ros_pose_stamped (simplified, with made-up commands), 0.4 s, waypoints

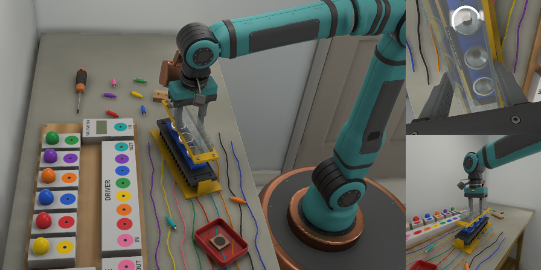R 586 83 130, 0 0 -100, 97 25 0, 50. Camera 772 1084 971, -17 -74 -65, -99 13 10
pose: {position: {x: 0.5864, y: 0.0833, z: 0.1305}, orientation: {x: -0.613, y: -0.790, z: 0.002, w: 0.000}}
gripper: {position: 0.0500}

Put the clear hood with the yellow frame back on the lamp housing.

pose: {position: {x: 0.5900, y: 0.0880, z: 0.1211}, orientation: {x: -0.613, y: -0.790, z: 0.000, w: 0.000}}
gripper: {position: 0.0418}
